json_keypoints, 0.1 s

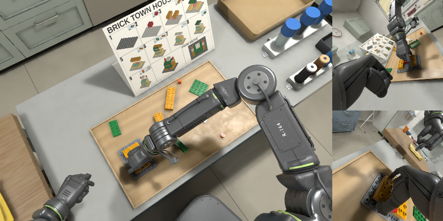R 477 -15 879, 3 0 -100, 25 97 1, 44, tips 12 1 101, 12 78 101, 5 38 53, -8 36 47, -18 35 43. L 527 135 976, 2 -32 -95, -32 89 -31, 0, tips 17 -37 67, 14 -40 105, 5 -37 62, -8 -34 55, -19 -32 50. Base. Camera 323 29 1733, 25 -28 -93, -73 -68 1
{"right": {"points": [472.9, -15.1, 999.1, 469.2, -46.1, 878.8, 484.9, 16.3, 879.5], "thumb": [12.2, 0.9, 100.8], "index": [12.4, 77.7, 101.4], "middle": [5.4, 38.0, 53.1], "ring": [-8.5, 36.0, 47.3], "little": [-18.2, 34.6, 42.9]}, "left": {"points": [524.8, 173.8, 1090.0, 524.2, 144.3, 973.2, 530.7, 126.5, 979.4], "thumb": [17.3, -36.8, 67.5], "index": [14.4, -40.1, 104.6], "middle": [5.0, -36.6, 62.3], "ring": [-8.0, -33.8, 55.3], "little": [-19.0, -32.4, 49.7]}, "base": [0.0, 0.0, 0.000]}

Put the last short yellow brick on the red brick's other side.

{"right": {"points": [481.4, -17.0, 1014.6, 477.1, -49.6, 894.4, 494.1, 15.9, 895.0], "thumb": [13.3, -0.8, 104.4], "index": [12.5, 79.6, 104.8], "middle": [5.4, 37.5, 54.1], "ring": [-8.6, 36.2, 47.2], "little": [-17.9, 34.6, 42.9]}, "left": {"points": [524.0, 172.9, 1089.7, 523.5, 143.5, 973.0, 530.0, 125.6, 979.1], "thumb": [17.3, -36.9, 67.5], "index": [14.2, -39.6, 104.4], "middle": [5.0, -36.6, 62.2], "little": [-19.0, -32.5, 49.7]}, "base": [0.0, -0.1, 0.000]}
